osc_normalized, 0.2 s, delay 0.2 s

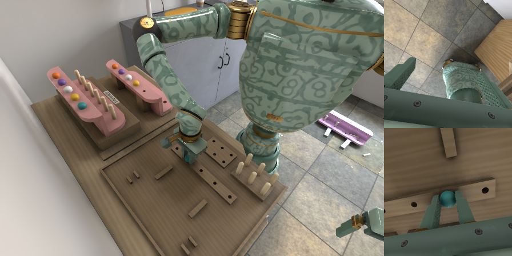R 418 -241 36, 0 0 -100, -36 -93 0, 26. L 498 278 111, 0 0 -100, 0 -100 0, 110. Base. Camera 797 -83 638, -63 -25 -74, -42 91 5

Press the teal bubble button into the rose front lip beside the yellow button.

[-0.007, -0.007, 0.147, 0.000, 0.000, 0.000, 0.98, 0.000, 0.000, 0.000, 0.000, 0.000, 0.000, -1.00, 0.000, 0.000, 0.000]
